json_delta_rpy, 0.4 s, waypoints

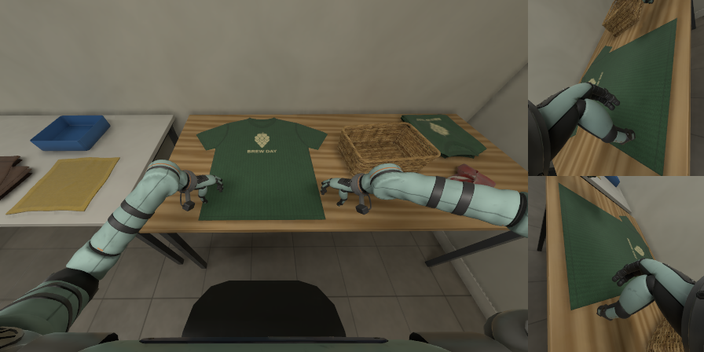R 430 -236 119, 0 0 -100, 76 65 0, 50, tips 13 8 105, 18 70 105, 4 71 105. L 435 176 130, 0 0 -100, -77 63 0, 50, tips 13 -8 104, 18 -70 106, 4 -71 105. Base. Head 0 48. Camera 97 0 648, 63 0 -78, 0 -100 0

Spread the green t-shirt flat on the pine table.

{"right": {"position": {"x": 4.3, "y": 32.0, "z": -68.9}, "rotation": {"roll": 0.1, "pitch": -0.1, "yaw": 14.9}, "thumb": {"thumb_x": 0.1, "thumb_y": -0.8, "thumb_z": 0.0}, "index": {"index_x": 0.0, "index_y": 0.8, "index_z": 0.1}, "middle": {"middle_x": 0.0, "middle_y": -0.2, "middle_z": 0.0}}, "left": {"position": {"x": -4.3, "y": 34.3, "z": -82.7}, "rotation": {"roll": 0.0, "pitch": 0.2, "yaw": -14.8}, "thumb": {"thumb_x": 0.2, "thumb_y": 0.3, "thumb_z": 0.0}, "index": {"index_x": 0.0, "index_y": -0.2, "index_z": 0.0}, "middle": {"middle_x": 0.0, "middle_y": -0.2, "middle_z": 0.8}}}
